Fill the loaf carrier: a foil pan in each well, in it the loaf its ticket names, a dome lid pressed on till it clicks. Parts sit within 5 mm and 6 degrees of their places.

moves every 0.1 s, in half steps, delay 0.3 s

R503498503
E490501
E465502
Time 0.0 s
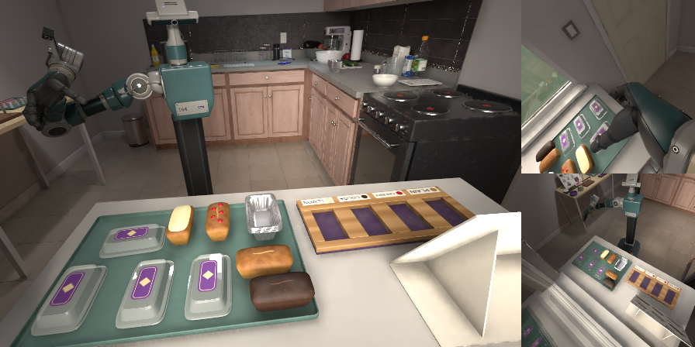C529 R369548419566549443428521434096t515488623i521606624m504606625r487607622l472604602e304576493

E433504
E408506
R501498502 E403506
E419505
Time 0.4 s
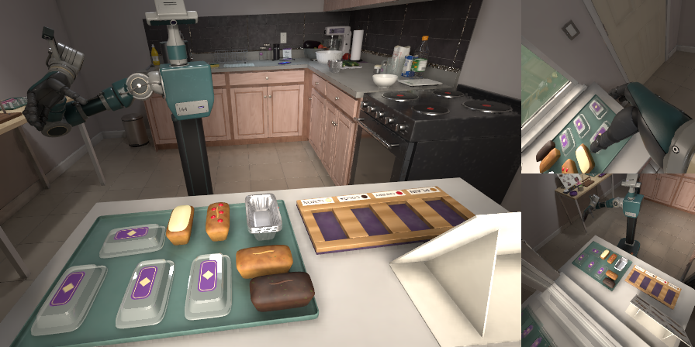C529 R369548419566549443428521434096t515488623i521606624m504606625r487607622l472604602e304575493

hold
hold
hold
hold
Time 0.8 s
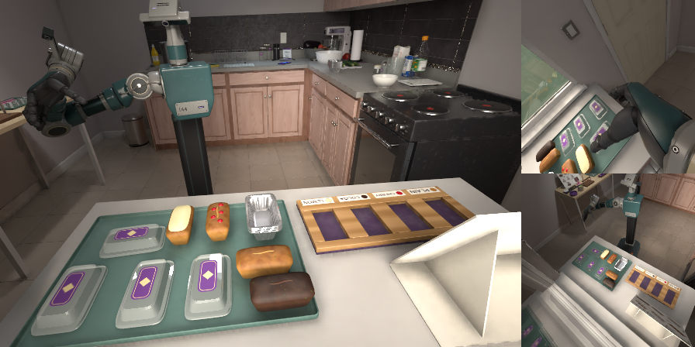C529 R369548419566549443428521434096t515488623i521606624m504606625r487607622l472604602e304576493

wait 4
Ri499500500m500490500r500497501
Ri497500500m500466493r500476499l501488505
Ri495500500m501445471r501442481l505457504
Ri495500500m502450457r502439455l507437481
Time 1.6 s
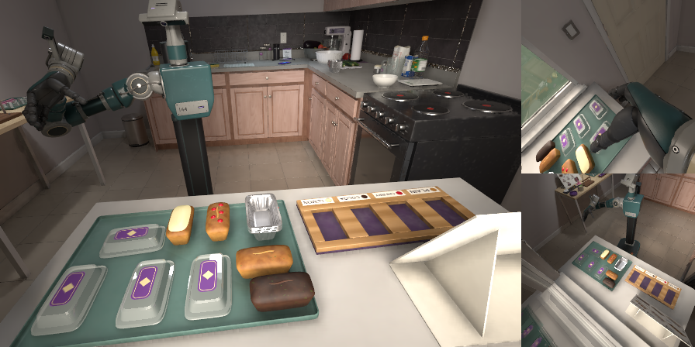C529 R369548419566549443428521434096t515488623i521606624m504606625r487607622l472604602e304576493

Rm502471460r503460449l506449455
Rm501491479r502488463l502476457
Rm501497493l500498476
Rm500500495l501500494
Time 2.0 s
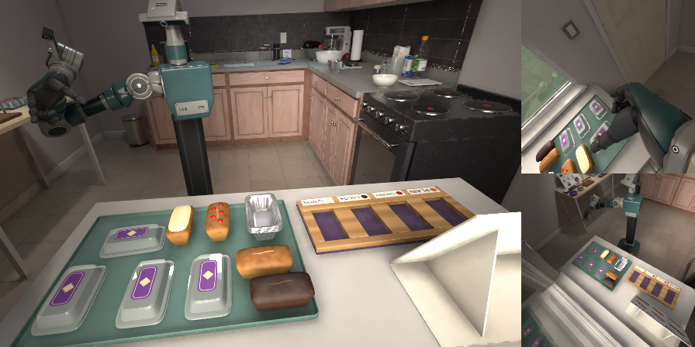C529 R369548419566549443428521434076t515488623i517605624m505553600r488552604l476563606e304576493

Rr500500498l501500496
Rl501500498
Rl500500498
Rl500500499
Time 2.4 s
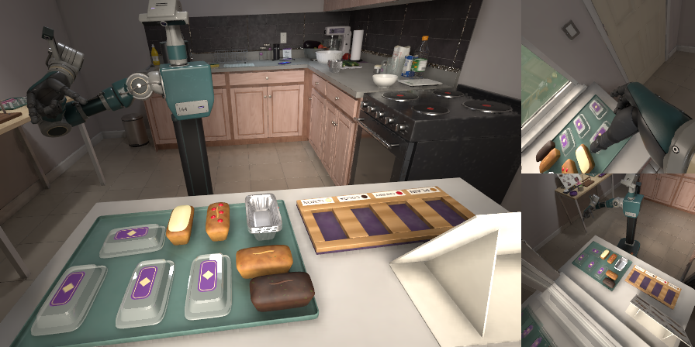C529 R369548419566549443428521434072t515488623i515605624m506543578r490540568l478539563e304575493

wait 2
R502500502
R506502499500498500500
R510506495502494502500e506514495
R513512491502490504500e511518491
R521518486504486504500e511524489
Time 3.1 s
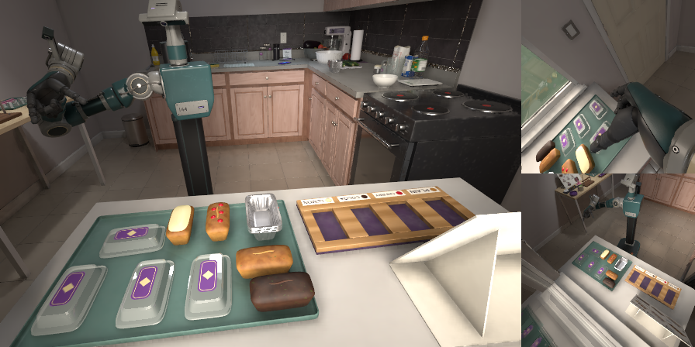C529 R369548419566549443428521434072t515488623i515605624m506544575r490540567l479539560e304576493

R526524483504480504500e518528484
R534528480504476504500e522530482
R544532477504472504500e526532477
R554534474503468506500e529532473
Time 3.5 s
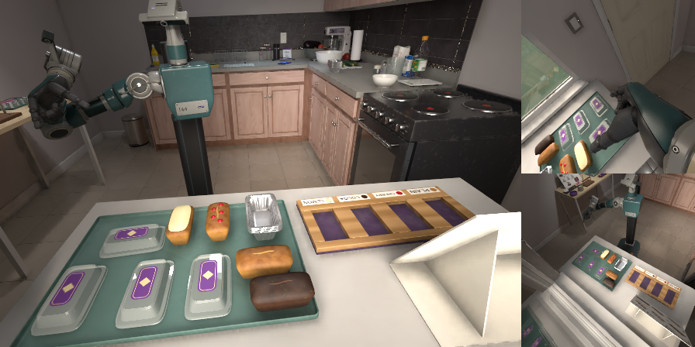C529 R372551417569552449432521430072t515488623i515605624m506544575r490540567l479539560e305578491

R564536473501462508500e535532468
R576538474499458508500e538530464
R588540477497454508500e544526459
R598538480495452509500e548522457
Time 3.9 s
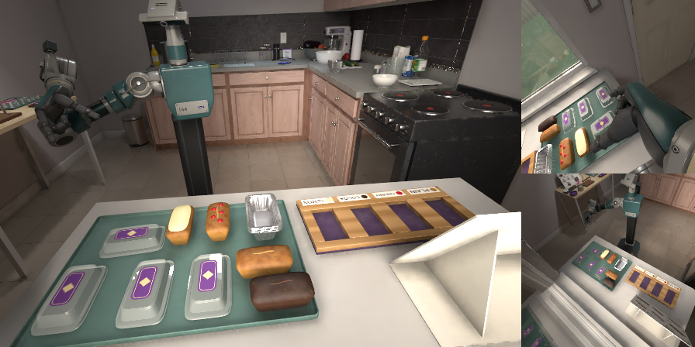C529 R381559412576556466447522418072t515488623i515605624m506544575r490540567l479539560e311584486

R611536482491450509500e554516454
R621534487485446510500e559512452
R630532495481444512500e561506449
R635532500477444512500e567496447
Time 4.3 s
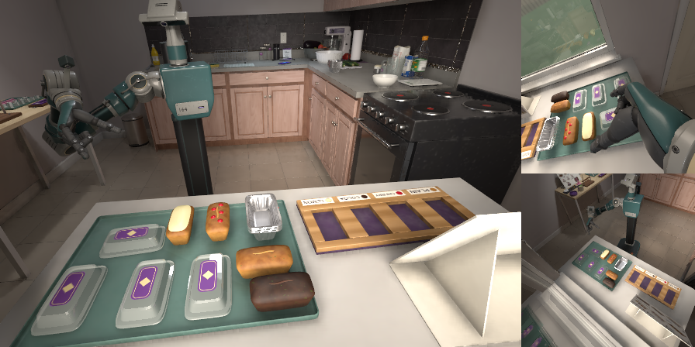C529 R400567408579561492477518404072t515488623i515605624m506544575r490540567l479539560e320589477

R639528506473444513500e569486447
R640526514469444515500e573478448
R639526518466444518500e575470450
R633526522462446518500e576464454
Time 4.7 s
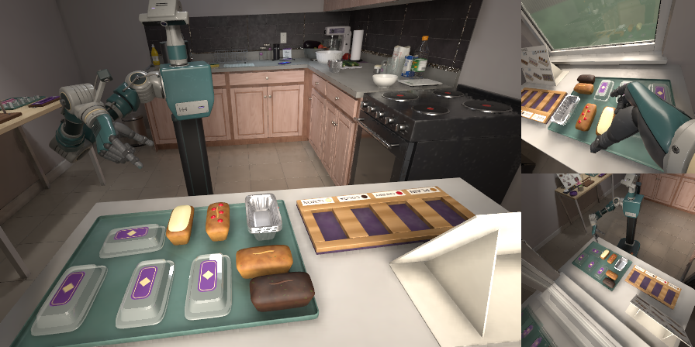C529 R427575406571568516518505402072t515488623i515605624m506544575r490540567l479539560e335589465

R625526523460448518500e576456458
R615526524456450519500e573452464
R605526519454454519500e573444468
R592526515454458521500e566440475
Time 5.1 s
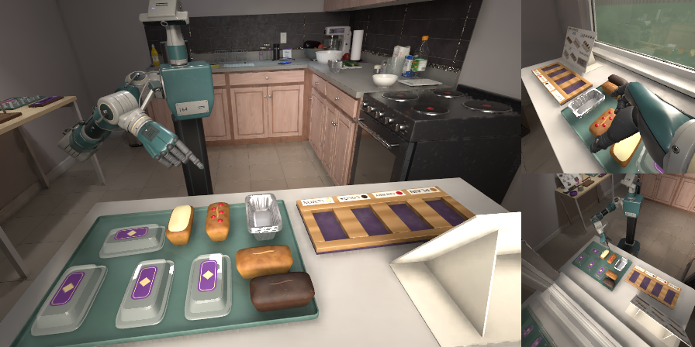C529 R460583411549584524562486422072t515488623i515605624m506544575r490540567l479539560e356580451

R579524508454460521500e566436479
R568522501452464521500e565438485
R556518494452466521500e557444492
R545512489454470521500e552446497
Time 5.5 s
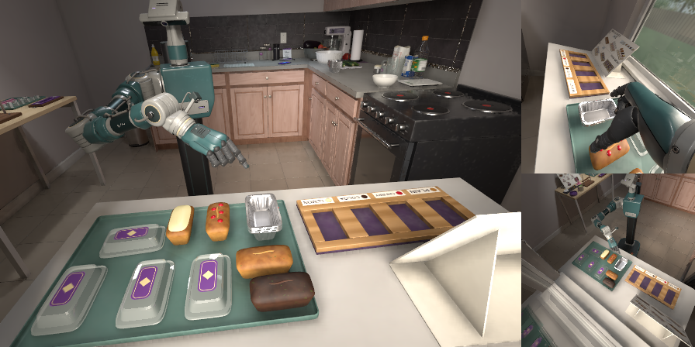C529 R478588413532594510584477451072t515488623i515605624m506544575r490540567l479539560e367571446

R537508484458474520500e548446499
R530502481460476520500
R522498478464480518500e541458504
R516494478467484515500e529450507
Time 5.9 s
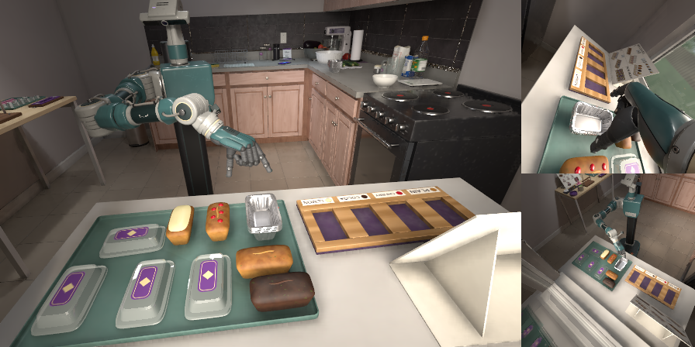C529 R490593411516597483597481483072t515488623i515605624m506544575r490540567l479539560e380558444

R512490479473486513500e527460507
R510492483479488510500e525476505
R507494487483492508500e517482504
R503496494488494505500e510488503
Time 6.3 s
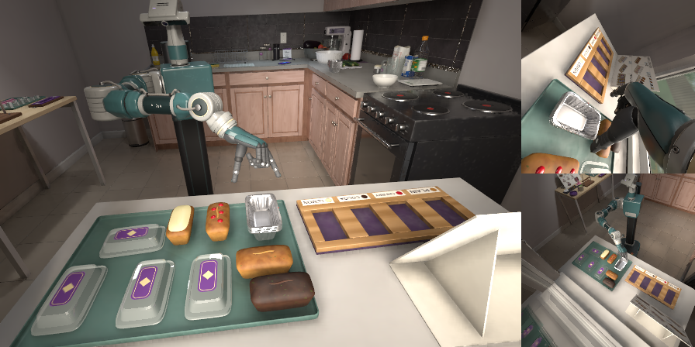C529 R495593404508591459600493502072t515488623i515605624m506544575r490540567l479539560e388547445

R502494498494498503500
hold
hold
hold
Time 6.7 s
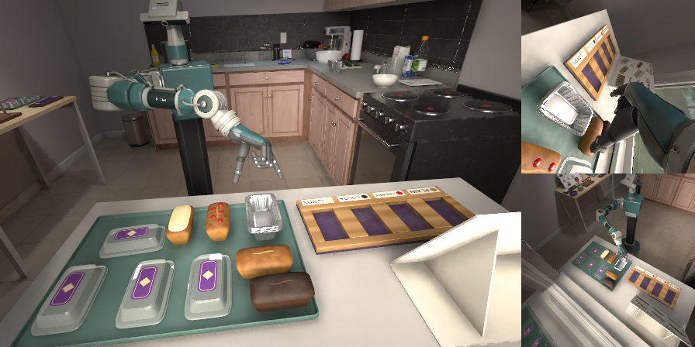C529 R496591400506585448599500510072t515488623i515605624m506544575r490540567l479539560e391542446

hold
hold
R501500506
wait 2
R502498504
hold
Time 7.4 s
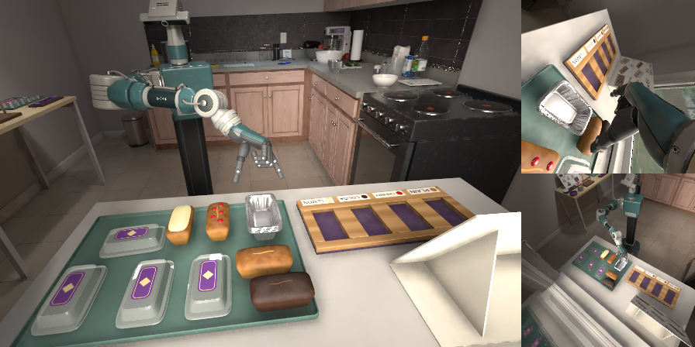C529 R496591400505585448600500510072t515488623i515605624m506544575r490540567l479539560e392542446

hold
R500506504
R500516504
R500530502
R502540502
R502542502
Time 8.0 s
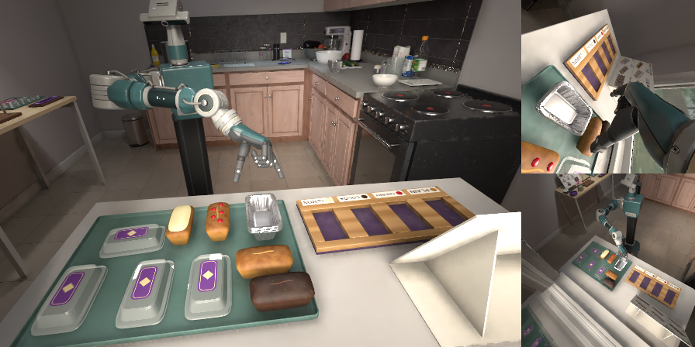C529 R497591401505585448600500510072t515488623i515605624m506544575r490540567l479539560e392542446

R502540504498500500500
R500530504
R500520504
R500510502
